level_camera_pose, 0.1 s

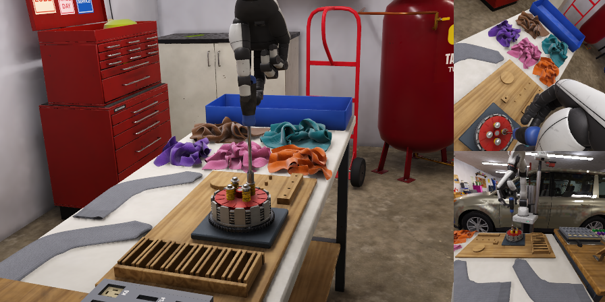R 35 203 1012, -6 94 -33, 21 34 92, 36, tips 21 38 177, 34 95 178, 9 95 178, -14 58 92, -31 57 80. Base. Camera 506, -1 30 95, 100 4 0
R509551503494594467521534592036t500500500i500500500m500500500r500500500l500500500 B500500500

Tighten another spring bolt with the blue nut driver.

R509551503508594468479533592036m500501500r500500502l500500502
